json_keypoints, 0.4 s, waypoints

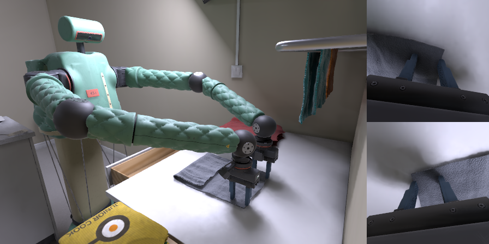R 987 -141 815, 0 0 -100, -99 17 0, 44. L 1023 60 815, 0 0 -100, 98 -18 0, 43. Base. Camera 1134 -758 1285, -48 83 -29, 87 49 -4
{"right": {"points": [987.1, -141.4, 935.3, 1018.4, -146.7, 815.3, 955.8, -135.7, 815.3]}, "left": {"points": [1022.7, 59.7, 935.3, 1053.8, 53.9, 815.3, 991.6, 65.3, 815.3]}, "base": [0.0, 0.0, 0.000]}

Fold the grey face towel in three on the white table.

{"right": {"points": [984.7, -141.0, 930.4, 1010.8, -145.3, 810.3, 958.0, -136.0, 810.5]}, "left": {"points": [1020.7, 59.8, 930.5, 1047.2, 54.9, 810.4, 993.6, 64.8, 810.6]}}
